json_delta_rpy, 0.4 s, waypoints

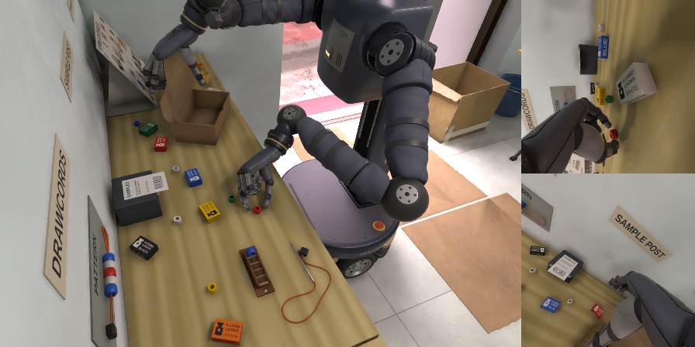R 588 86 230, 0 0 -100, 100 0 0, 96, tips 15 -12 123, 21 106 124, 4 106 125, -13 107 122, -28 104 102. L 463 324 18, 11 70 -71, -99 15 -1, 13, tips 15 -27 124, 15 -66 126, 7 -43 74, -10 -40 66, -22 -39 59. Base. Camera 625 848 628, -23 -70 -68, -95 30 1

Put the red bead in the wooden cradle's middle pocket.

{"right": {"position": {"x": -0.1, "y": -0.3, "z": 0.2}}, "left": {"position": {"x": 0.1, "y": -0.1, "z": -5.4}, "grip": 0.03, "thumb": {"thumb_x": 0.1, "thumb_y": -6.5, "thumb_z": 0.0}, "index": {"index_x": 1.1, "index_y": 9.3, "index_z": 0.1}, "middle": {"middle_x": -0.1, "middle_y": -0.2, "middle_z": -0.6}, "ring": {"ring_x": -0.1, "ring_y": -0.6, "ring_z": -0.8}, "little": {"little_x": 0.8, "little_y": -0.1, "little_z": -0.8}}}
